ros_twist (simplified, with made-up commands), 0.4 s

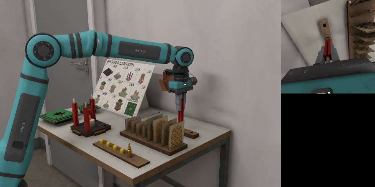R 782 -151 121, 0 0 -100, -98 -22 0, 17. Camera 22 -1142 502, 48 84 -25, 87 -50 -2

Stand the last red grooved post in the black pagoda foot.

twist: {linear: {x: -0.123, y: 0.105, z: 0.082}, angular: {x: 0.00, y: 0.00, z: -0.72}}
gripper: {position: 0.000}
